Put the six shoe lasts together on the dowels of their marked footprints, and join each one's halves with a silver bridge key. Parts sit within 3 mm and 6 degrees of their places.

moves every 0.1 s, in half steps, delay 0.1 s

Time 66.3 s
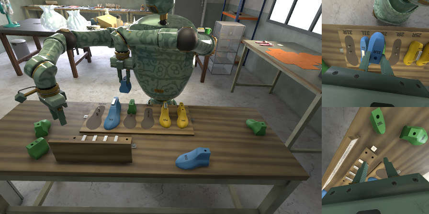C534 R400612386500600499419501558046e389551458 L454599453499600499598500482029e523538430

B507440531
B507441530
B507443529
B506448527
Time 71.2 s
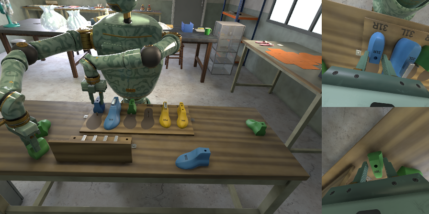C534 R378632369501600499410501543029e356562436 L420627444500600500600500498046e490557431

R502498501500500500490
R502498501500500500490 L499498502
R502498501500500500490 L499492502
L502482501
R499492502 L504462499
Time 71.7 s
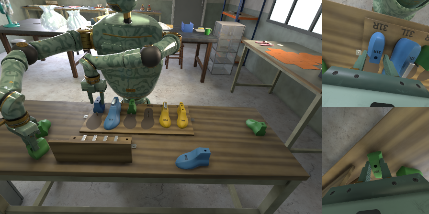C534 R379632369501600499410501543026e356562436 L420626444500600500600500498046e489556431

R501482503 L508448496500502500500
R510458508 L526450486500510500500
R522434516500498500500 L550462471500518500503
R550414534500494500500 L580480454500528500500
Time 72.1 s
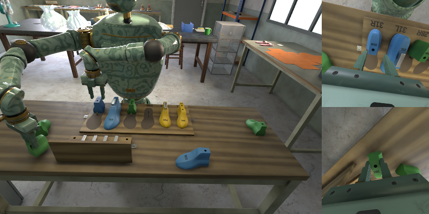C534 R380626370501600499410501543026e355560437 L423617442499600500600501493046e493550431

R577408552500490500500 L601492440500536500500
R601420569502488501500 L614500434500542500500e620528484
R613442577502486501500 L620502429501544498500e621532493
R620468582503486499500 L620502427499544497500e620532503
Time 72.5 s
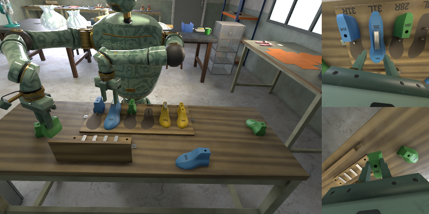C534 R396610381500600499407500537026e353549439 L444616429499600500595501468049e514552427

R619488584503486499500 L620502427499544497500
R621496584501486498500 L620500427501544498500
R621498584501486498500 L622500428501544498500
R623498585501484498500 L622500428498544499500
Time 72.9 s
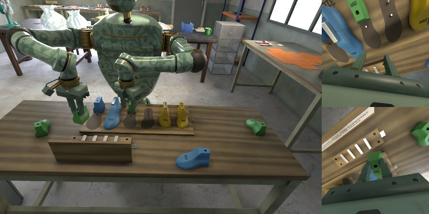C534 R421607398500600499404501527026e358546437 L469616414499600500580501440049e537558429

R621500584502484501500 L620502429498544499500
R623500585500486500500 L620502427499544497500
R621500584501486498500 L620500427501544498500e555528532
R622498582501484498500 L620500429500544500500
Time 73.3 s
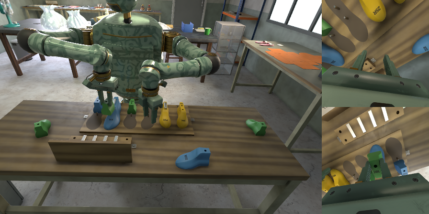C534 R445607415500600499402500517026e373546430 L494616399499600500557500418049e555563436

R622500582501484498500 L620500427498544499500
R622500582501486498500 L620500427498544499500
R620504582501486498500e621516498 L620502427499544497500
R609518576501486498500 L618510429499544497500
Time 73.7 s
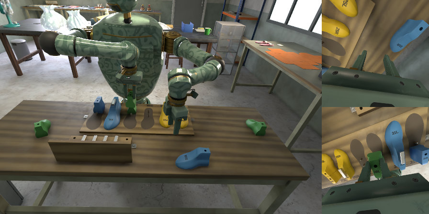C534 R470607432500600500400500507026e395546427 L519616384499600500528501404049e562568441

R593538566501488498500 L613518429498542499500
R565556546 L599528439498536499500
R538562526501496498500 L578532451496528499500
R517548512 L547528470497518497500
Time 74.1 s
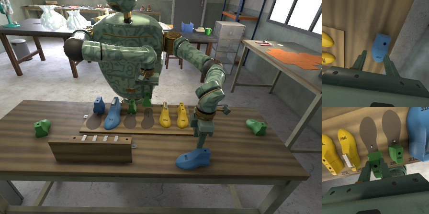C534 R486616443500600500400500500026e415552428 L541620371499600501501501400049e561572441

R506528506 L522516484499510497500
R501510503 L506506494
hold
L498500499
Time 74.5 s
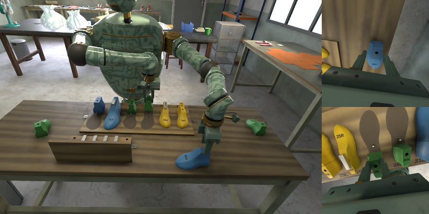C534 R488622444501600500400501499026e418556429 L546623367500600500494500400049e558573439

hold
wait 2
R497498501
L498498499
hold
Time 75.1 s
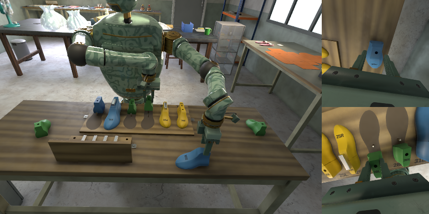C534 R488622444501600500400501499026e418556428 L546624367500600500494500400049e558573439

hold
L499498502
hold
R500502500 L499500502
R500506500 L502504501
R499508502500502500500 L502508501
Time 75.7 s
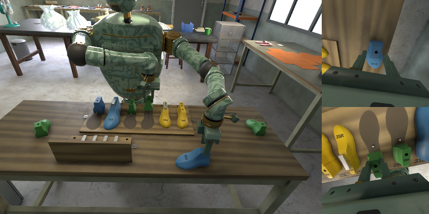C534 R488622444501600500400501499026e418557428 L546623367500600500494500400049e557573439

R499510502 L499510502
R499510502 L499510502
R499510502 L500510500
R499510502 L500508500
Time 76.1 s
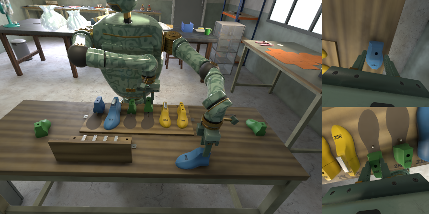C534 R488624444501600500400501500026e418558428 L546626367500600500494500400049e557574439

R499510502 L499508502
R500510500 L499510502
R502510501 L499510502
R499510502 L500510500
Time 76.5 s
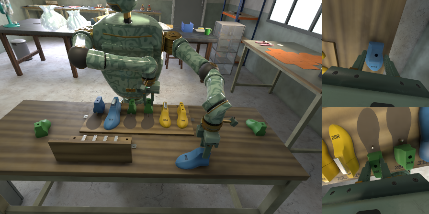C534 R488627444501600500400501500026e418559428 L546628367500600500494500400049e557575439

R499508502 L500510500
R499506502 L499506502
L499502502
hold
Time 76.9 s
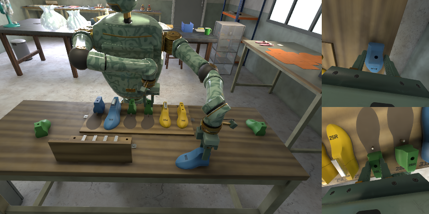C534 R488629444501600500400501500026e418561429 L546630367500600500494500400049e556576439

hold
hold
R500502500500500500517 L499498502498500499460
L499498502498500499460
L500498500500500500460
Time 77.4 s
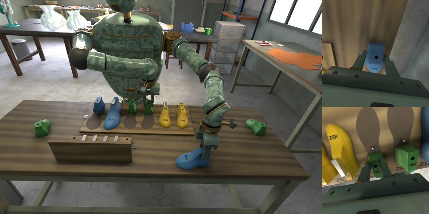C534 R488629444501600500400501500042e418561429 L546630367500600499494499400034e557576439

L500498500500500500490
R499494502 L500496500500500500490
R499486502 L499490502500500500490
R496470501500502500500 L495474502500498500500
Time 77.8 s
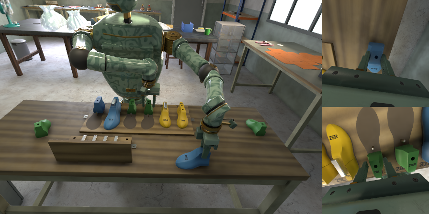C534 R488628444501600500400501500043e418561429 L546630367500600500494500400031e557576439

R490448499500506500500 L487450508499496502500
R470440490500518500500e465472492 L466424518499488502500
R438448478500536500500 L438404533500478500500
R406466467500556500503 L410402545500470500500
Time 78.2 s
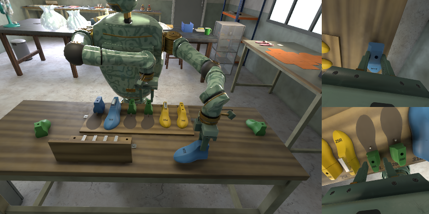C534 R484619442501600500400501509043e415556428 L541619369500600499501499400031e559573440

R381484459500572500500 L389414557500464500500
R368496452499580502500 L378436564501460503500
R363500450499584502500e358516512 L375460567501458503500
R362500452501584503500 L373480566501456503500
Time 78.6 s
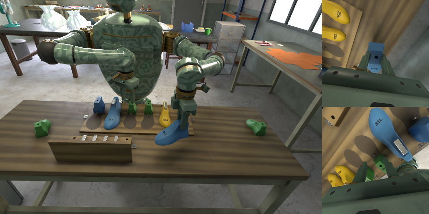C534 R459615433501600500418501557046e391555426 L519604381500600498526498403031e561563440

R362500452502584501500 L373492568501456503500
R361500450499584502500 L373496568501456503500
R361500450499584502500 L373496566501458503500
R360500451499586502500 L373496566502458501500
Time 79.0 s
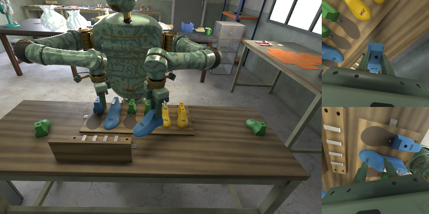C534 R431615423501600500464501593046e362558433 L493603394500600499555499416031e555557436

R360500451499586502500 L373498566502458501500
R363500450499584502500 L373498566499458502500
R363500448500584500500 L373496566499456502500
R363508450500584500500 L375496567499456502500
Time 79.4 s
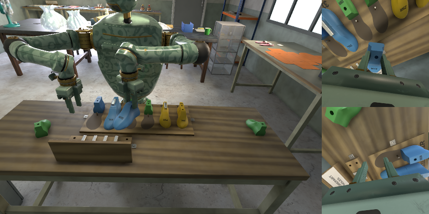C534 R403615412501600499524500597046e342559447 L468603407501600499577499436031e539550430

R361520450499584502500 L373496566499458502500
R372532454499578502500 L373496566499458502500e386476499
R391540460499566502500 L376496565499458502500
R419536472499548502500 L381500562499460502500
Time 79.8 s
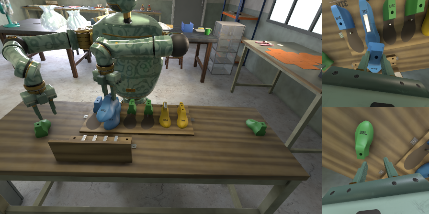C534 R376620402501600500573499569046e332561459 L442603421501600499593499463031e517543428

R451524483499528502500 L392504556499464502500
R477512492499514502500 L412520546499470504500
L443544531499480504500
L469562517499488502500
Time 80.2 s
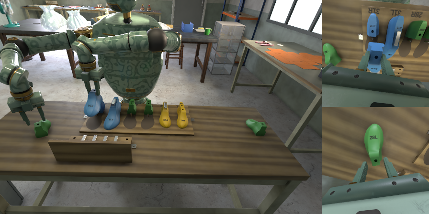C534 R366624399501600500584500554046e330564461 L422606431500600499599500486031e495540432

L487566506
L495554502
L500534500
L501514503
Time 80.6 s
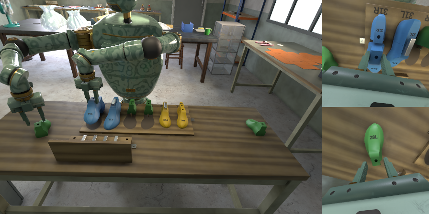C534 R367625399500600500584500554046e330564461 L419619432500600500599500490031e490548432

L502504501
hold
hold
hold
hold
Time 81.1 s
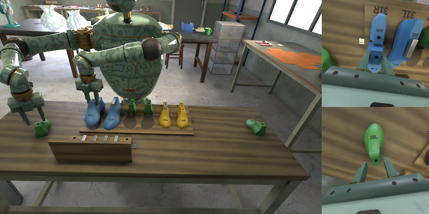C534 R367625399500600500584500554046e330564461 L419620432500600500599500489031e490549432

hold
L501496503
hold
L502496501
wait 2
L501498503
R500502500 L501500504
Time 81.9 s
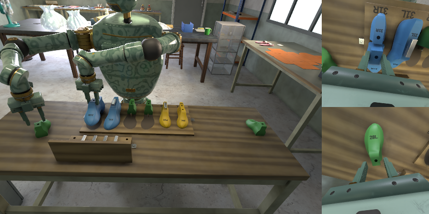C534 R367625399500600500584500554046e330564461 L419620432500600500599500489031e490549432

R500506500 L500502506
R502508501 L501504509
R501508503 L501504509
R499508502 L500506506
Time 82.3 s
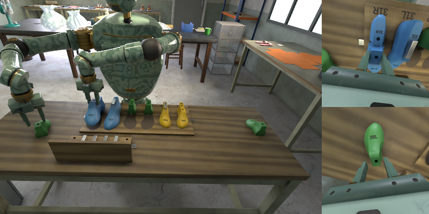C534 R367626399500600500584500554046e330564461 L419621433500600500599500489031e490549432

R499508502 L499508502
R500508500 L500508500
R502508501 L502508501
R501508503 L501508503
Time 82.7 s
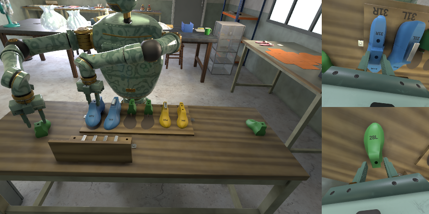C534 R366628399500600500584500554046e330565461 L419623434500600500599500489031e490551432

R501508503 L499510502
R499508502 L499510502
R500508500 L500510500
R500508500 L502508501
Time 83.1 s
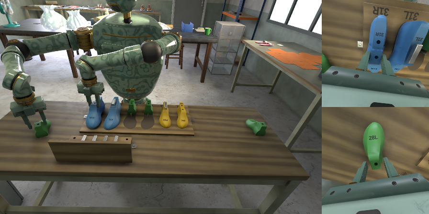C534 R367630399500600500584500554046e331566461 L419626434500600500599500489031e489552432

R502508501 L501508503
hold
L500500500
R499498502 L500498500
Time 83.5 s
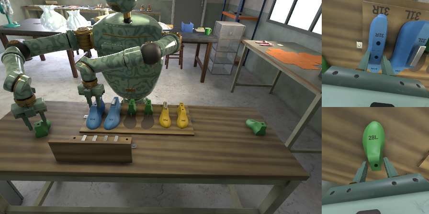C534 R367632399500600500584500554046e331567461 L419628434500600500599500489031e489553431

hold
R499498502500500500460 L500500500500500500514
R501498503500500500460
R500498500500500500460
R500500500500500500490
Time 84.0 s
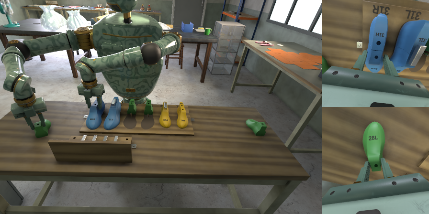C534 R367631399500600500584500554028e331567461 L419628434500600500599500489045e489554431

R500500500498500499490 L501498503
R502496501500500500490 L501492503
R501492503 L500480500
R502478501 L504460501
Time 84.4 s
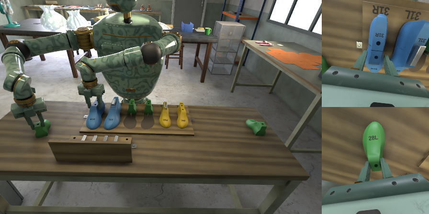C534 R367631399500600499584500554028e331567461 L419627434500600500599500489045e489553431

R504464501500498500500 L512446502
R513446505500490500500 L535450497
R526432509500482500500 L561464494
R548424515500470500500 L596480491
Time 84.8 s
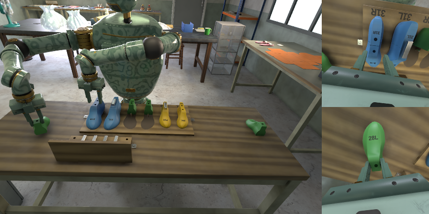C534 R368625399501600499583500556028e330564461 L422618434500600499599500489045e493547431

R569426520500458500500 L622492490e619490482
R587436524499448502500 L638500487e637498488
R598450528500440500500 L644502487e642502500
R602470529502436501500 L644500487
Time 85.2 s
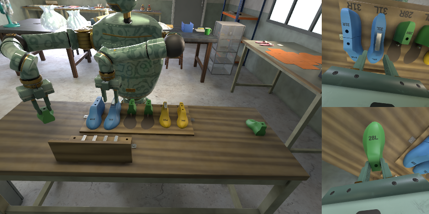C534 R381611403500600499564501577028e333558458 L445616431499600499599501489045e516544428

R603484532502434501500 L644500489
R605494532502434501500 L644502489
R605496532501434498500 L644502487
R606498530501432498500 L644500487
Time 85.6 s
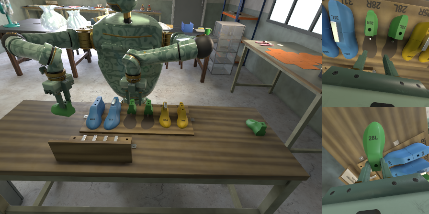C534 R402607409500600499522501598028e341555448 L474616428499600499599501489045e546544433

R606498530500434500500 L644500487
R603498532500434500500 L644502487
R603498532500434500500 L644502487
R603498532500434500500 L644500487
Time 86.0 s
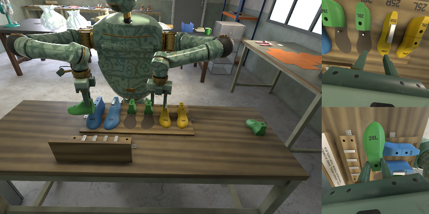C534 R424607415500600499474501596028e355553437 L504616425499600499599501489045e572548450

R602498529500436500500 L644500487
R602498529501436498500 L644502487
R604498530501434498500 L644502487
R604498530500434500500 L646502487
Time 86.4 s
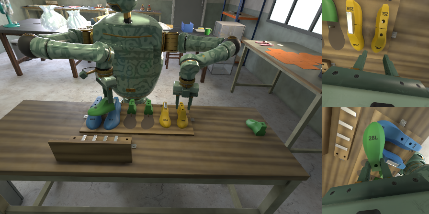C534 R445607422500600500432500574028e373551429 L533616422499600499599501489045e587553471

R604498530500434500500 L644500487
R604496530500434500500e602496493 L644500487
R600496528500436500500 L644500487
R594498528500440500500 L646500487
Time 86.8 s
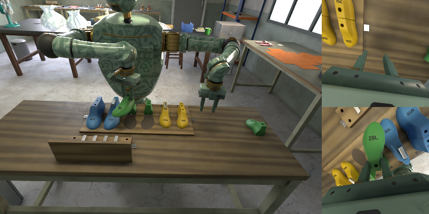C534 R467607428500600500406500534028e395549426 L562616419499600499599501489045e593557486

R585502523499448497500 L646500487
R564510518499460497500 L644502487
R545522511501472498500 L645506485
R525538507500484500500 L644516487
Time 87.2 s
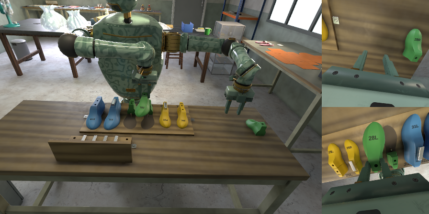C534 R485608433500600500400500496028e413548428 L592616416499600500599501489045e594559489

R512548502498492499500 L640526487
R502548501 L622534490e483500439
R497540501 L598538492e479508440
R497526501 L566526493e481510451
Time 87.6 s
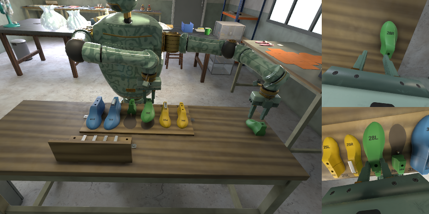C534 R488617434501600500401501488028e417553428 L619621414498600500599502489045e591559480

R500514500 L537518498
R500502500
hold
hold
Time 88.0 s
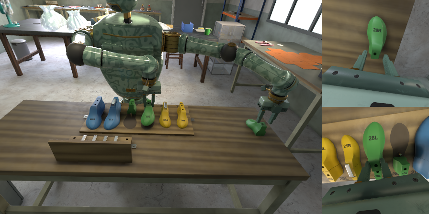C534 R488622434501600500401501488028e417556428 L628625413499600500599501489045e588561473

hold
hold
R499498502
R499500504 L502502501
R499502508 L502506501
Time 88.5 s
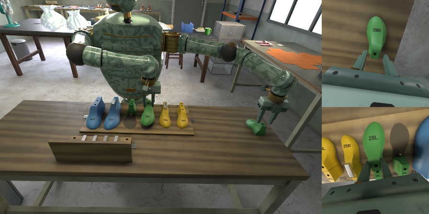C534 R488622434501600500401501488028e417556428 L629625413500600500599500489045e589561473

R499502508 L500508500
R499502508 L497508501
R500506506 L499508502
R501508504 L499508502
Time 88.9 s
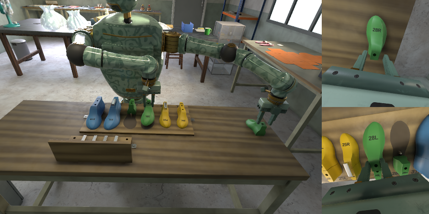C534 R488623435501600500401501488028e417556428 L629627413500600500599500489045e588561472

R499510502 L500508500
R500510500 L500508500
R500510500 L500506500
R499508502 L499508502
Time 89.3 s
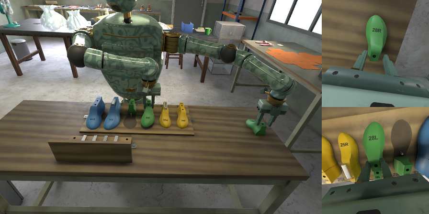C534 R488625435501600500401501488028e417558428 L629629413500600500599500490045e588562472

R499508502 L499508502
R499510502 L499508502
R500510500 L500506500
R500508500 L499506502
